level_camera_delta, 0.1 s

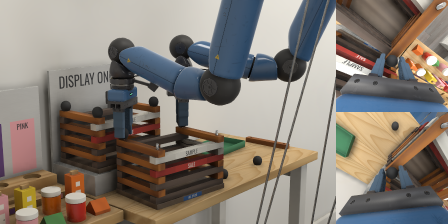R 41 343 1597, 0 100 0, 13 0 -99, 38. L -127 342 1446, 0 100 0, -34 0 -94, 38. Base. Camera 1323, 0 19 98, 100 1 0

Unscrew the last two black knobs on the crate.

R500500500500559500500 L500500500500559500500 B500500500
